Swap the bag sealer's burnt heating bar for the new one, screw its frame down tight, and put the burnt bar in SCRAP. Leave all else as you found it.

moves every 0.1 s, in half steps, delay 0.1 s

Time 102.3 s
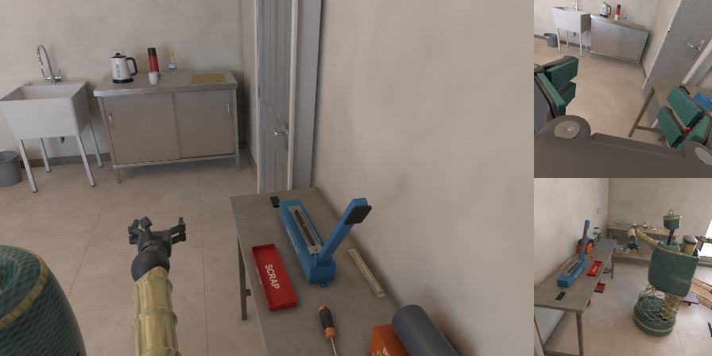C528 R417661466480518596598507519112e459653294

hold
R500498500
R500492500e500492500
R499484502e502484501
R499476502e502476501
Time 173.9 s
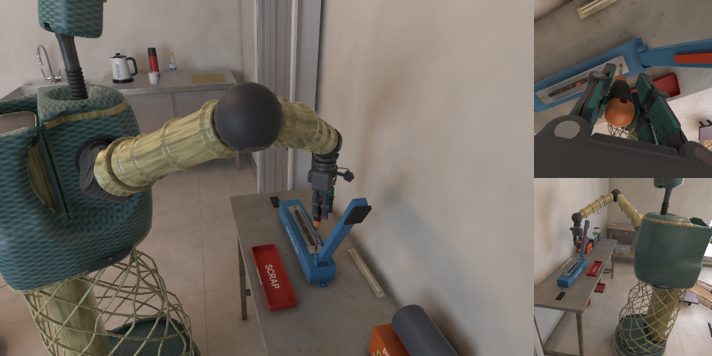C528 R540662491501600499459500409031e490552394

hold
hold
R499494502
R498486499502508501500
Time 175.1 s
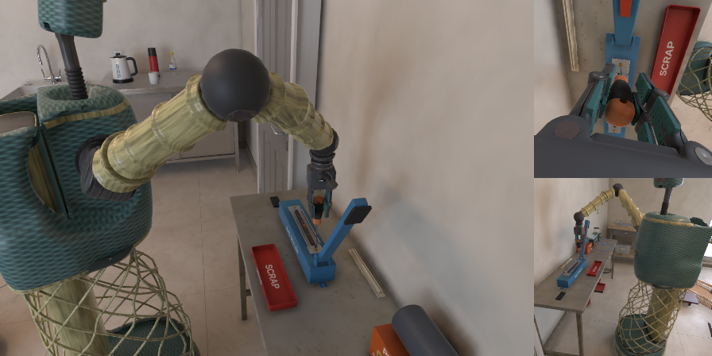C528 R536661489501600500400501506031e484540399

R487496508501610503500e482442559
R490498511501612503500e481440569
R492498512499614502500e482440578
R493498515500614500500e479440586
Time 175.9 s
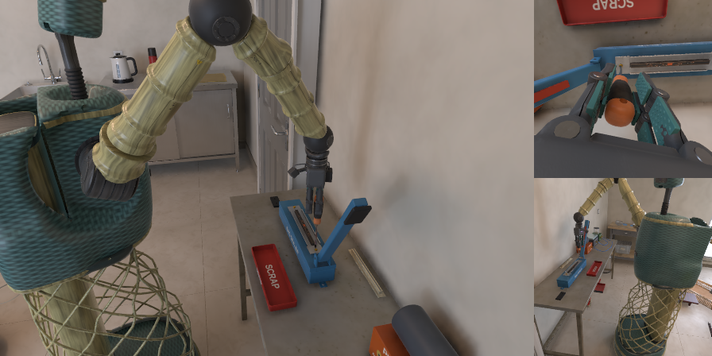C528 R533660493499600499522501598031e476515432

R509498511500614500500e479470599
R509498510500612500500e480476597
R513500506500612500500e481482595
R514500503500614500500e482488591
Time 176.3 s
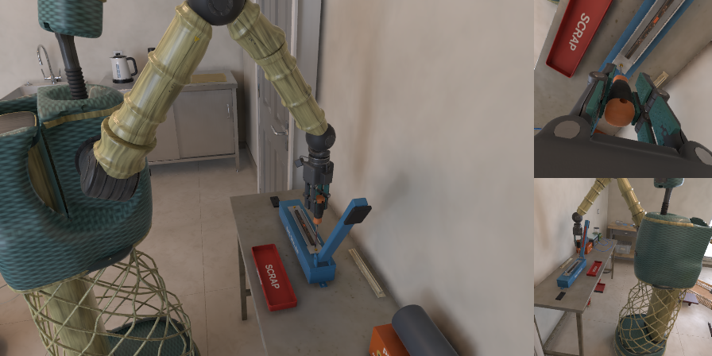C528 R535660496500600500589500546031e471508454

R513498500500614500500
R512498496500612500500
R510500495500594500500
R505502497500550500500
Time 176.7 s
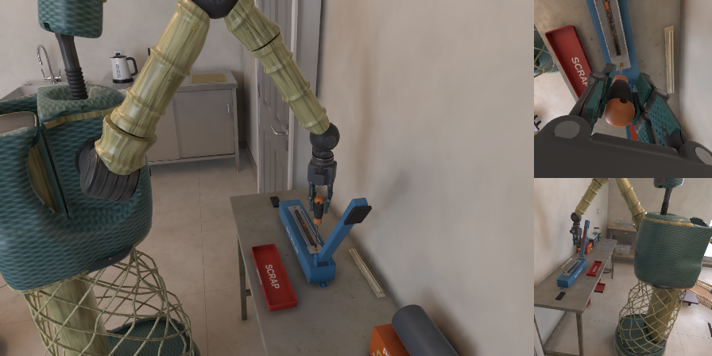C528 R538660495500600500593500463031e467506475

R501504498500514500500
R501506498
R500506500
R499510502e510506491
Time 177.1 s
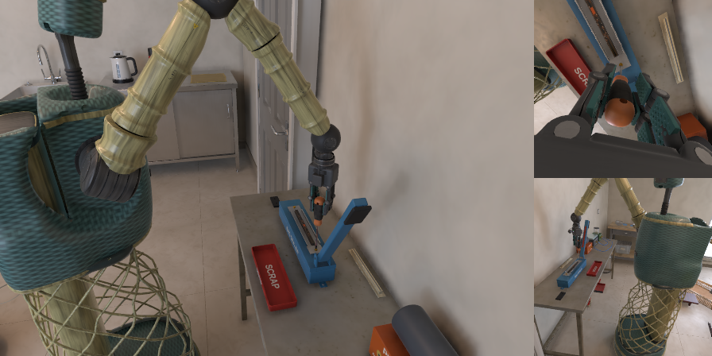C528 R539661495500600500587500450031e467507480

R497510503500482500500e511504479
R490504505500438500500e512500451
R486504504500400500500e517502424
R484504503502386501500e521506406
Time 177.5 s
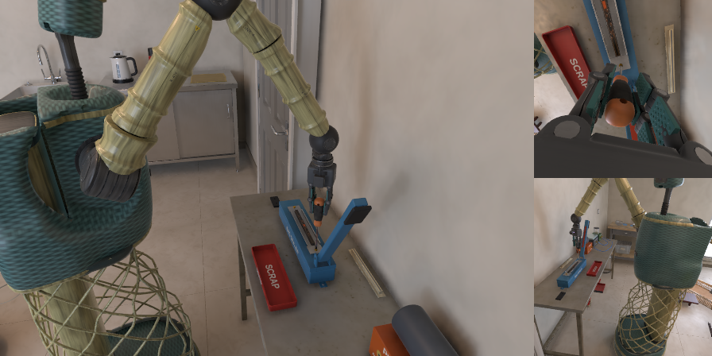C528 R538662496501600499598499479031e469507476

R483504501501384503500e523512400
R484504499501384503500e525516394
R483504494501384503500e526524386
R486504491501384504500e527530382
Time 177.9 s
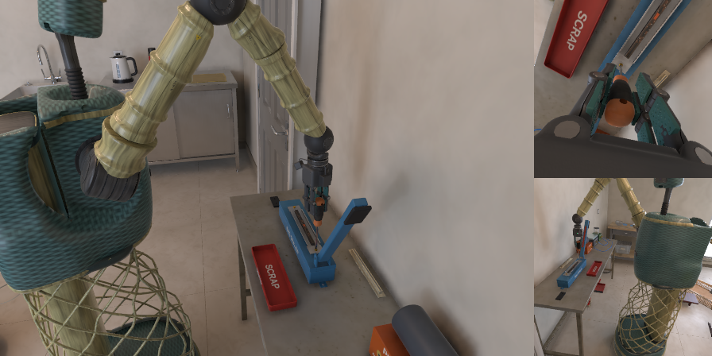C528 R535663496502600498579500562031e472508458

R487504487501384504500e528540381
R492504485501384504500e528546381
R495504484501384503500e529552383
R497504484499384502500e528560385
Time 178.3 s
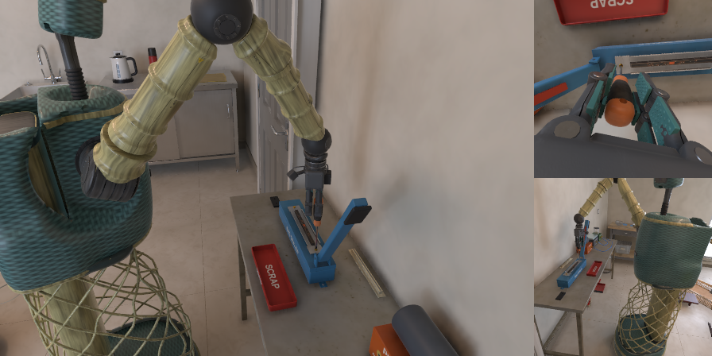C528 R533662493501600499502501600031e476515435

R501504484499384502500
R505504485499386504500
R508504488499390502500e523572413
R510504491499392502500e522572421
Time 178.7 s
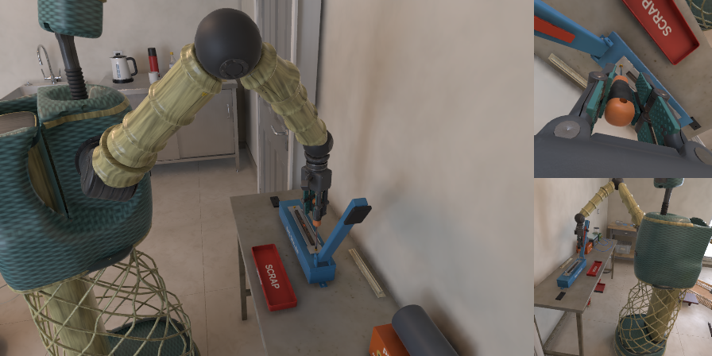C528 R534662490501600499425501567031e481526414

R511504491501392503500e521568433
R513504498501394503500e520562446
R513504500500394500500e519560456
R511504504500394500500e517556461
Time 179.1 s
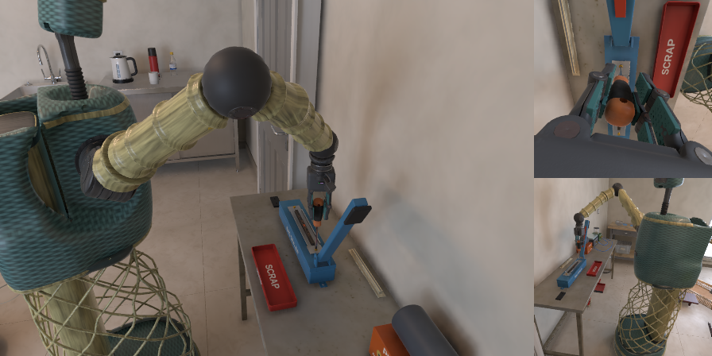C528 R537662488501600499400501492031e485539401

R511504504502394501500e517552468
R510504508502394501500e517548476
R509504510500394500500e517544482
R508504509500414500500e513536486
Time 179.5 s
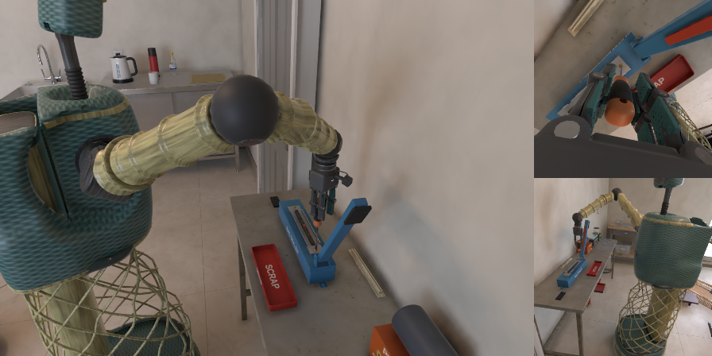C528 R540662489501600500436500423031e488550395

R503504503502456501500
hold
hold
R499504504
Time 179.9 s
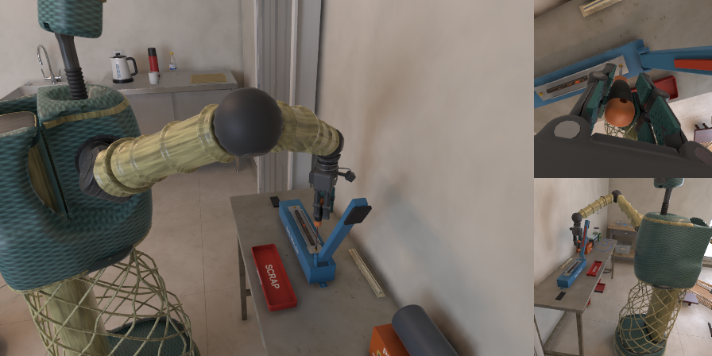C528 R541662490500600501461501408031e490554392

R499500504
R497492501
R496486499502520501500
R491486495502562501500
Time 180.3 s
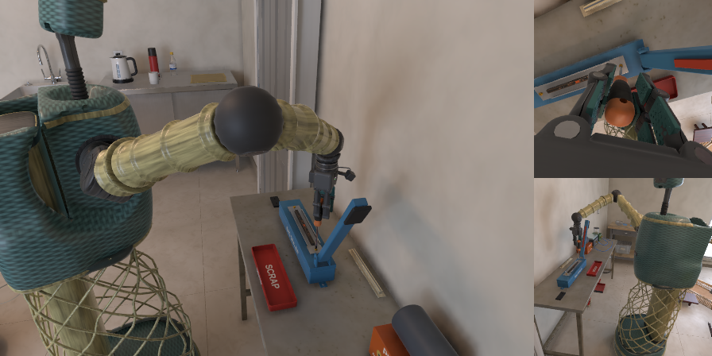C528 R540662490500600500459500409031e489554393

R489492494499592502500e486466510
R487496494499602502500e486464516
R487498494499604502500e485458520
R484498497499604502500e485454526
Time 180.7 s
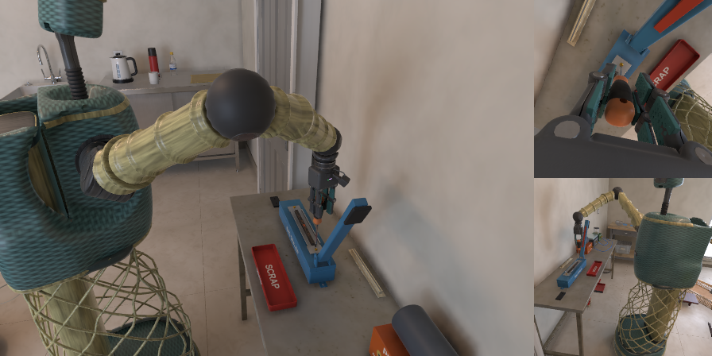C528 R538660489500600500410500456031e486547394

R485498501499604502500e484450535
R484498505499604502500e483448543
R487498506500604500500e481444549
R489498509500604500500e483442557
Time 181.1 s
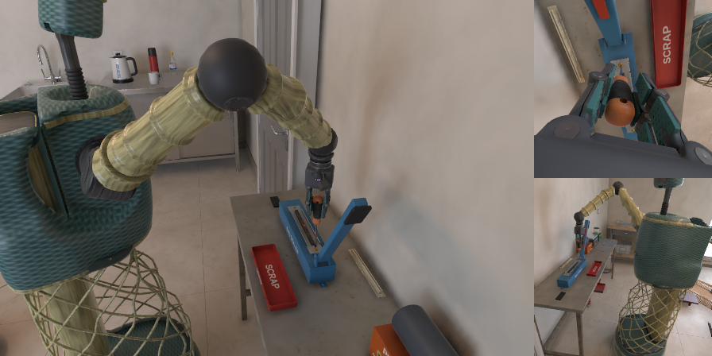C528 R535660489500600500406500533031e483536402

R488498511499606502500e483442568
R491498514501610503500e482440578
R495498515502614501500e479442586
R497498516500614500500e479446592
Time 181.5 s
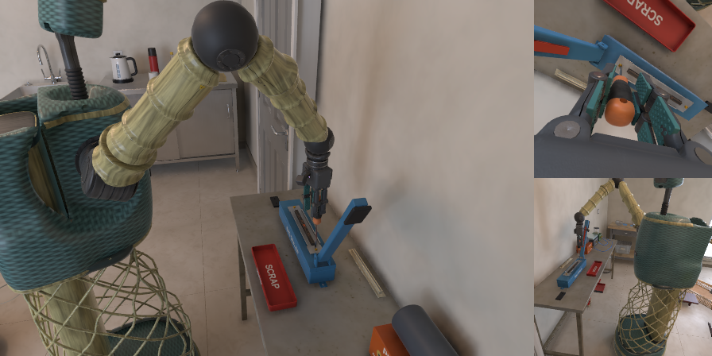C528 R533660491500600500461500592031e479523417

R499498516499614502500e479452599
R503498516499614502500e481456601
R508498515500614500500e479464599
R511498512500612500500
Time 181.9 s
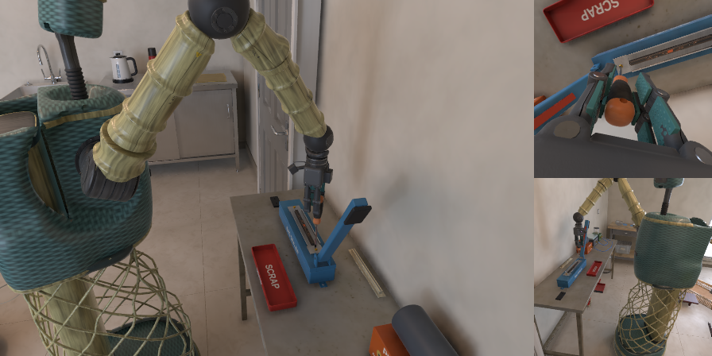C528 R533660494499600499547501588031e475513438

R512498508502612501500
R513498506502614501500e481482593
R514498503500614500500e483488589
R515498499500614500500
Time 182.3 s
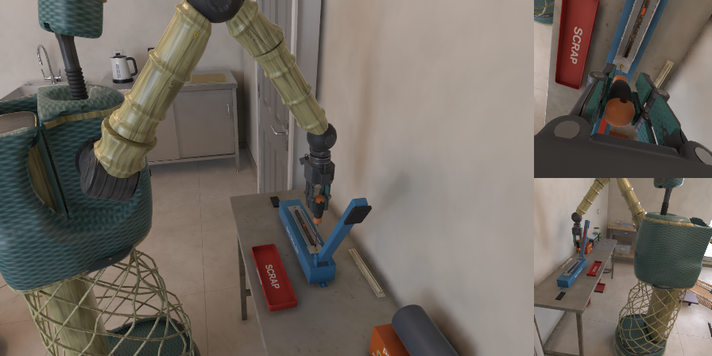C528 R536660496499600500598501521031e470507460

R512500496500614500500
R510500497500586500500
R505502497500540500500
R501504496
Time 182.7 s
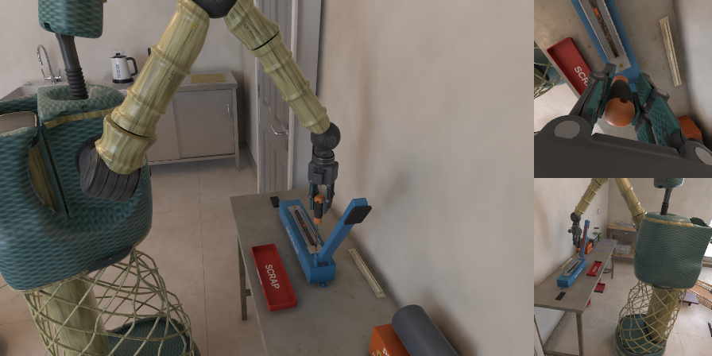C528 R539660496500600500587500451031e467507478

R501506498
R499508502e509504492
R499510502
R495508503500474500500
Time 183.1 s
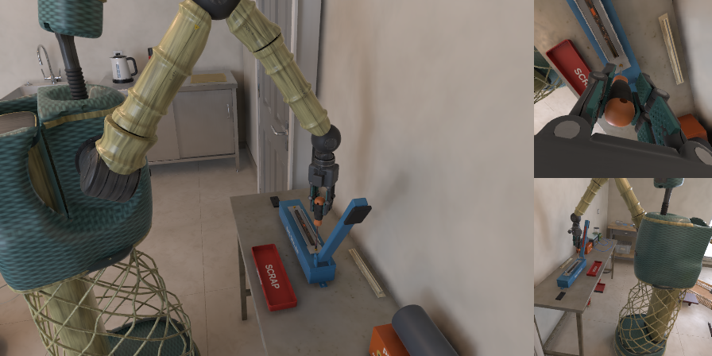C528 R539662495500600500587500450031e468507479

R488504504500428500500
R484504503500396500500e517502419
R483504501499386502500e523508402
R484504499501384503500
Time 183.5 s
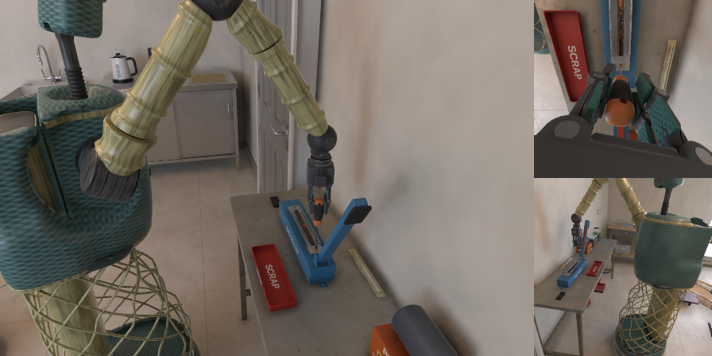C528 R537662496501600499600499505031e470507471

R482504496501384503500
R483504494501384503500e525524388
R486504491501384504500e528534379
R489504488501384504500e530542379
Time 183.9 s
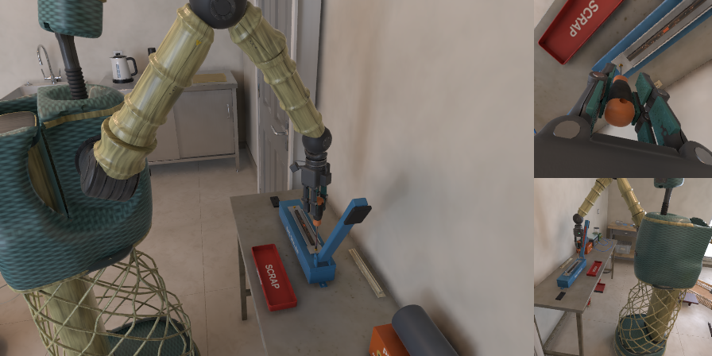C528 R534662495502600499560500580031e473509451

R492504485501384503500e528548381
R495504484501384503500e527556382
R499504483499384502500e526564386
R504504482499384502500e526568393
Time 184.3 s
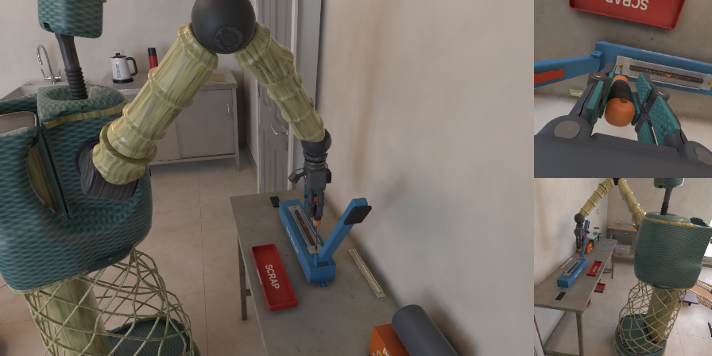C528 R533662492502600499477501597031e478518428

R508504484501386503500e524570403
R508504488499390502500e521568419
R509504492500392500500e519566431
R512504496500394500500e520564441
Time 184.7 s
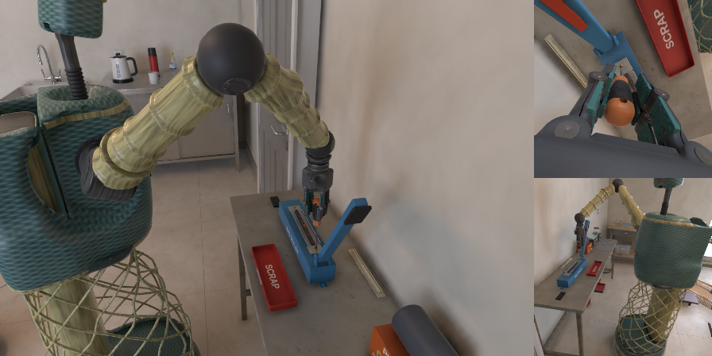C528 R535662489501600499411501546031e482531408

R514504496500396500500e519562449
R515504501500394500500e519560458
R513504504500394500500e518554466
R511504504500394500500e516548472
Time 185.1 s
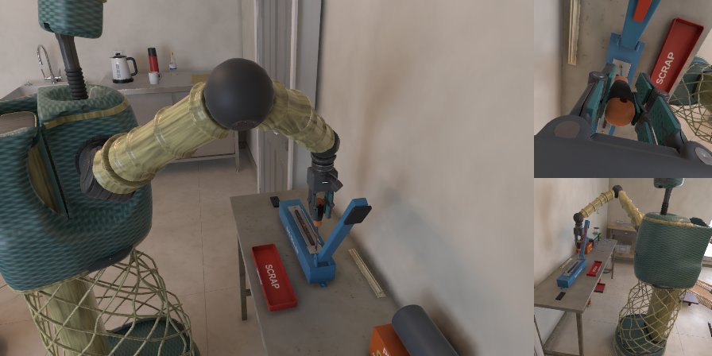C528 R538662488501600499405500469031e486544398

R510504508502394501500e516546478
R509504511500396500500e518542485
R506504508500422500500
R501504503502464501500
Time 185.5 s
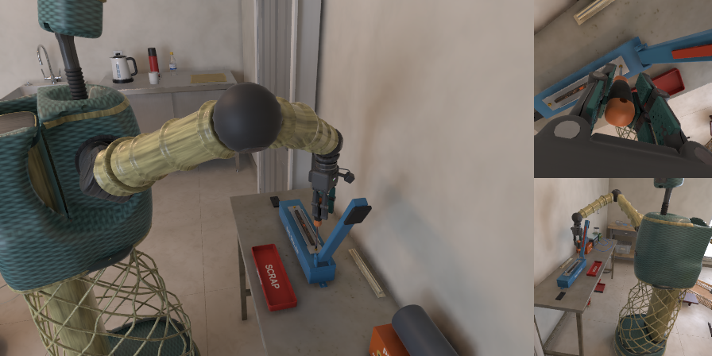C528 R540662490501600499453500412031e489552394

hold
R497504501
R499504504499500502500
R499498504
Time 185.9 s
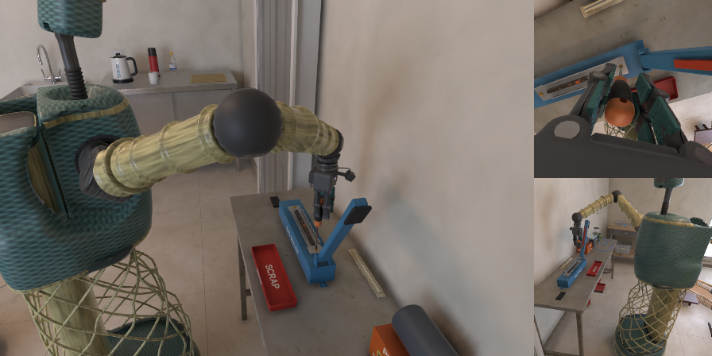C528 R541662490501600500461501408031e489554392

R499490502
R496486499502528501500
R492488493502570501500e486476504
R488492492499596502500e485468508
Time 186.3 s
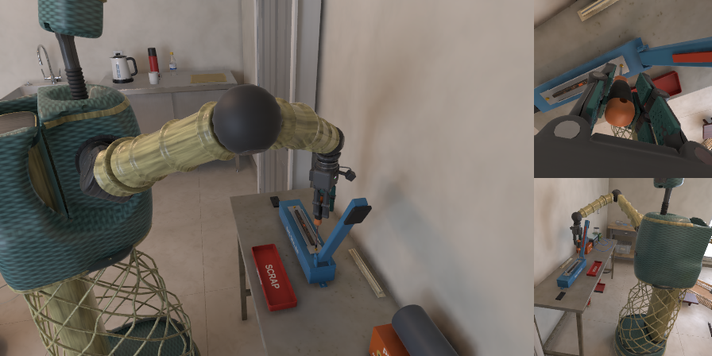C528 R540661490500600501447501416031e489553393

R485496493499604502500e484462516
R485498495499604502500e484456522
R484498497499604502500e483454526
R484498499500604500500e482450534
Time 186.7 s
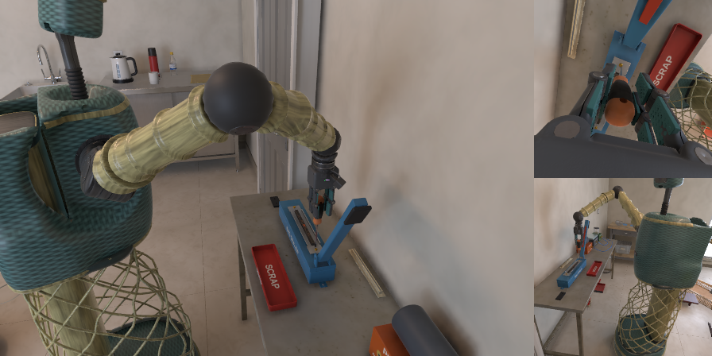C528 R538660488500600500402500478031e485545396

R484500503499604502500e483446543
R485498508499604502500e485444550
R486498510499604502500e485442558
R489498513500606500500e481440568
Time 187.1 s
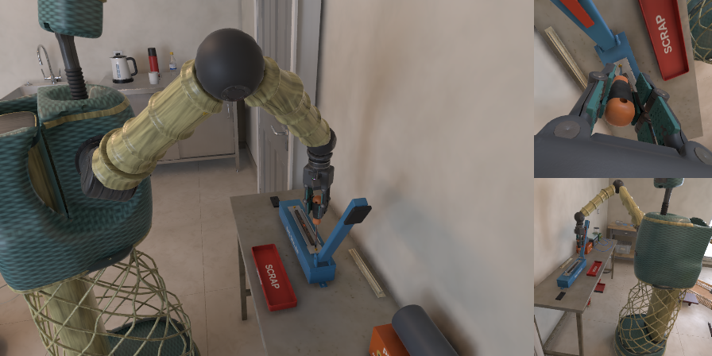C528 R534660489500600500416500555031e482533405

R490498516500610500500e480440578
R492498516502614501500e479440588
R497498516502614501500e479444594
R501498517499614502500e479452599
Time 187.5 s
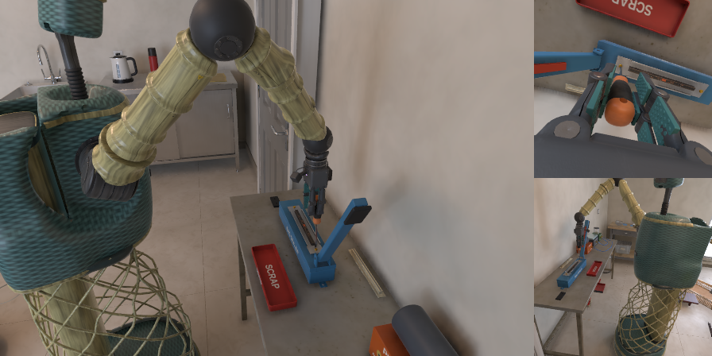C528 R533660492500600500487500599031e477520422

R504498518499614502500e480458603
R508498515502614501500e479464600
R511498512502614501500e479470599
R512498508500614500500e482478597
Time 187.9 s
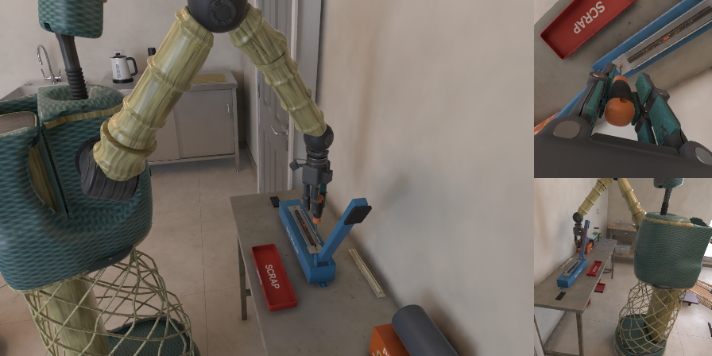C528 R534660495499600500568500573031e473510444

R515498505500614500500e483484594
R516498503500612500500e482490591
R515498499500612500500e483494589
R514498496500612500500e484498585
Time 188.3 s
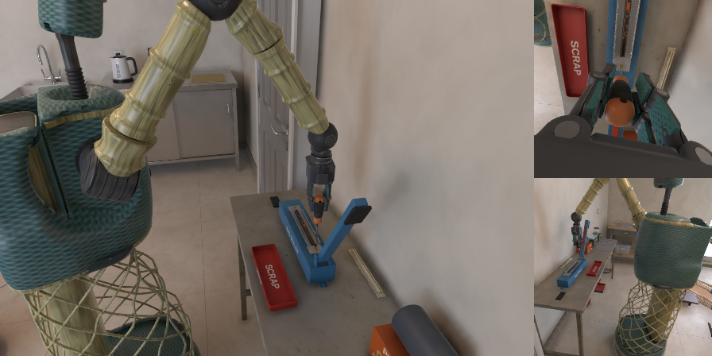C528 R537660496500600500600500495031e469507465

R510500497500578500500e490502560
R505504497500532500500e497504527
R501506496
R499506497
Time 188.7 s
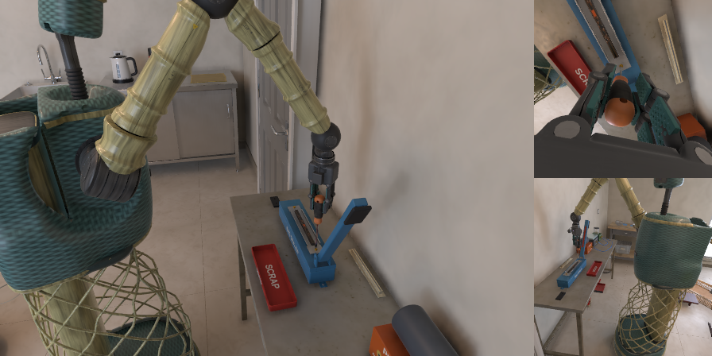C528 R539661496500600500586500450031e467507478

R497508501
R499510504500498500500
R494508504500466500500
R488504504500418500500
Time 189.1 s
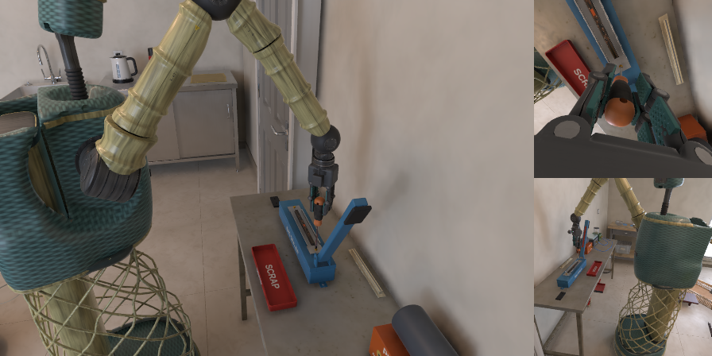C528 R539662496500600499589500453031e468508478

R483504501500392500500e520502410
R482504498501384503500
R484504497501384503500
R483504494501384503500e524520392
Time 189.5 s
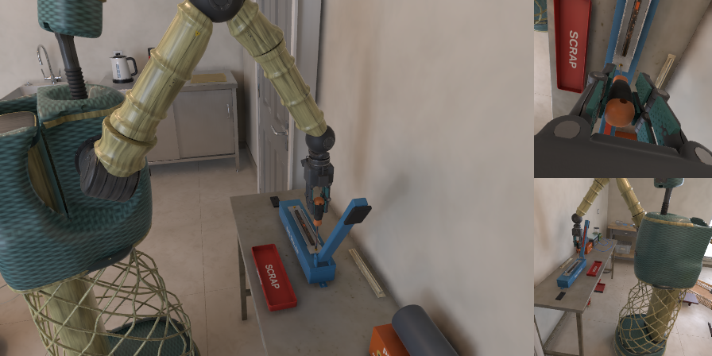C528 R536662496501600499595499532031e471507464

R484504492501384503500e526528384
R487504489499384504500e529536383
R492504487499384504500
R493504483499384504500
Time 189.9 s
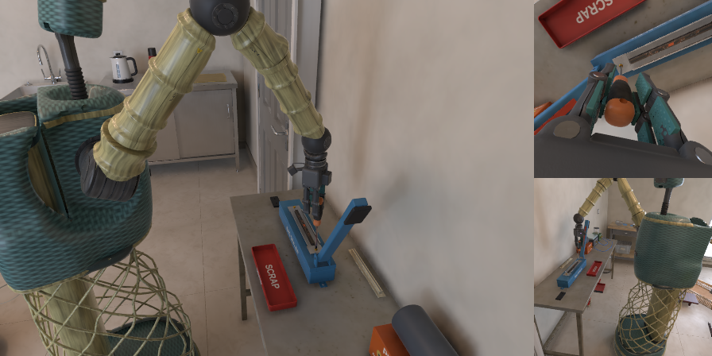C528 R533662494502600499536501593031e475512443

R496504482501384503500e526558384
R499504483499384502500e526568384
R505504485499386502500e527572395
R509504486499388504500e525572407
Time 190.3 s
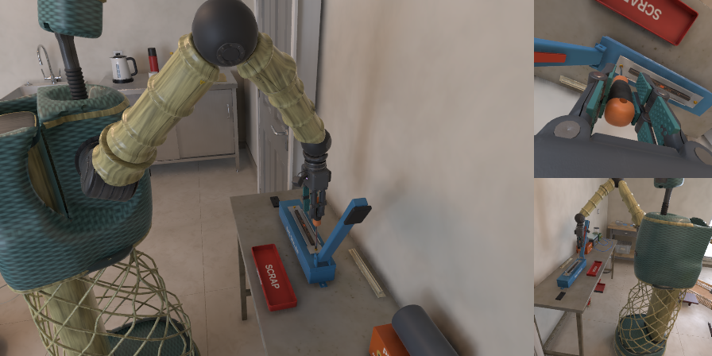C528 R533662491502600499452501588031e479522420

R510504489499390502500e522568423
R511504491500392500500e518564434
R512504496500394500500e519562443
R513504498500394500500e519560451
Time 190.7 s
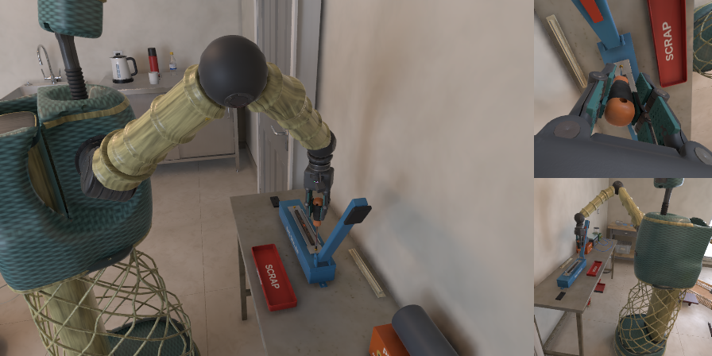C528 R536662488501600499403501524031e483536404

R515504501500394500500e518558460
R513504504502394501500e517554468
R512504508502394501500e517548476
R509504510500396500500e517544482
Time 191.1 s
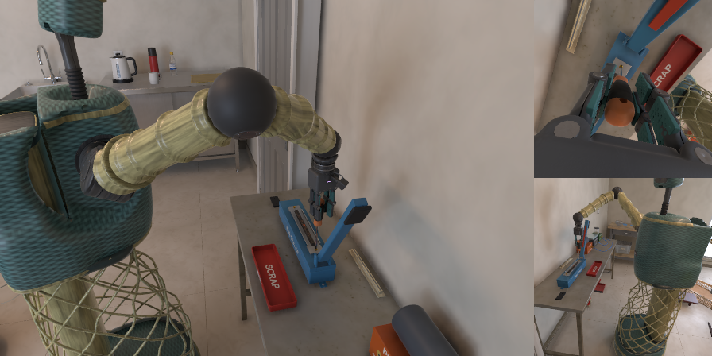C528 R539662489501600500415500447031e487547395

R509504511500398500500e516540484
R506504508500430500500e511528491
R501504503502472501500e504514493
R498504499
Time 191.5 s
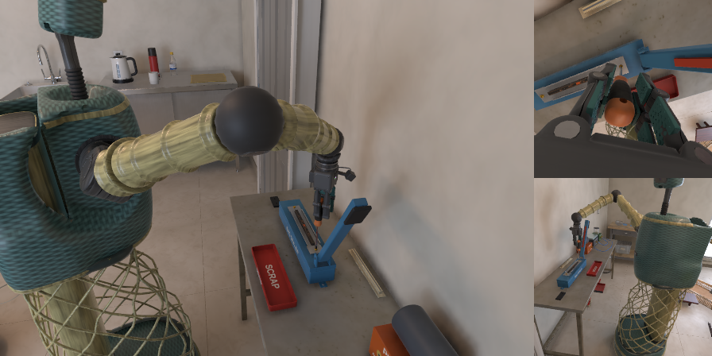C528 R541662491500600500460500408031e490554393

hold
hold
R499496502
R499488502499502502500
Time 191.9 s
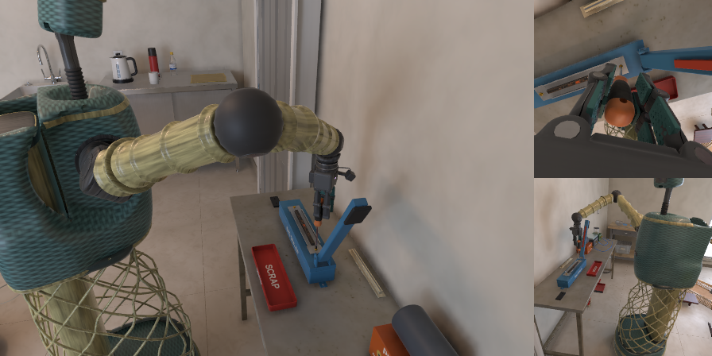C528 R541662490500600500461500408031e490554392

R494486498500536500500
R489490494500578500500e486476504
R488492492502600501500e484470505
R486498491501604503500e484462516
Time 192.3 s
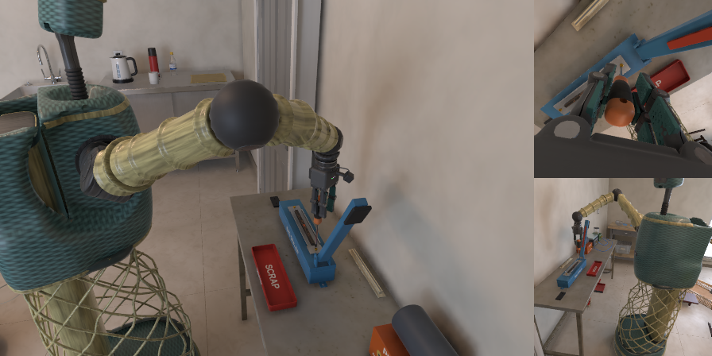C528 R539660489500600500429501430031e488551393

R487498494499602502500e484456522
R485498499499602502500e484454528
R484498503499604502500e484450535
R484498505499604502500e483446543
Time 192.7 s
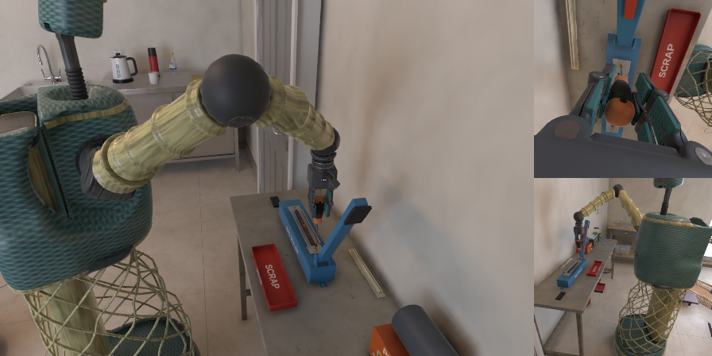C528 R537660488500600500400500502031e484542397

R485498506500604500500e483444549
R487498508500606500500e483442557
R489498513501608503500e481440569
R490498516501610503500e481440580
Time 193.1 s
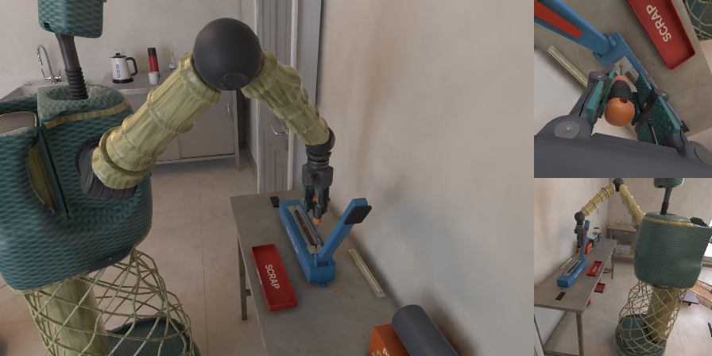C528 R534660490500600500433500574031e481530408

R494498517499614502500e481442587
R497498516500614500500e481444595
R501498517500614500500e479450599
R505498516500614500500e479458600
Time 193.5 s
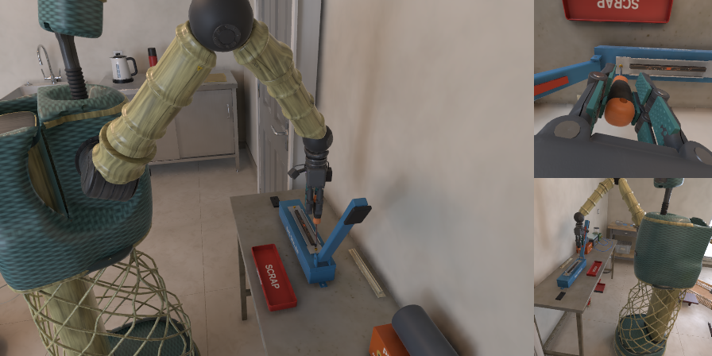C528 R533660493500600500513500599031e476517428

R508498515502614501500
R511498512502614501500
R512498508499614502500e482478597
R513498504499612502500e484484592
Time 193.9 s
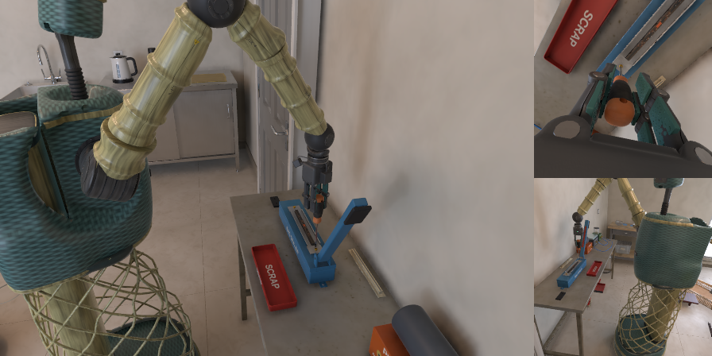C528 R535660496500600500585500553031e472509450

R515498501500612500500e483488589
R515498499501614498500e481494587
R514500496500608500500
R510502497500568500500
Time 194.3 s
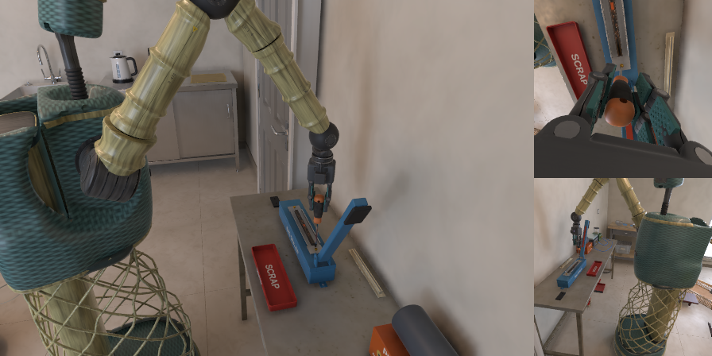C528 R538660496500600500595500469031e468506470

R504504499500524500500
R499504497500504500500
R499506497
R500508500
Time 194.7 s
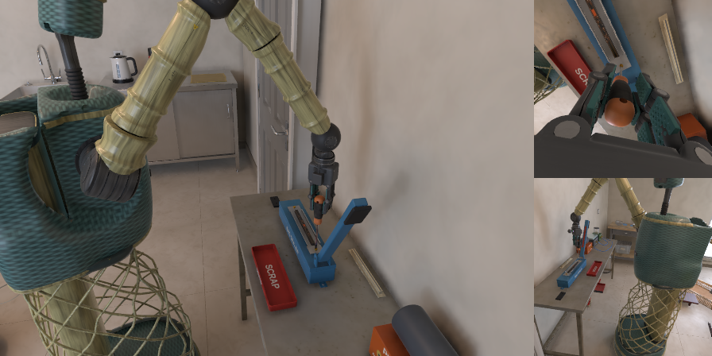C528 R539661495500600500587500450031e467507477

R499510502500494500500
R492508504500456500500
R484504503500412500500e514502433
R480504502500390500500e521504408
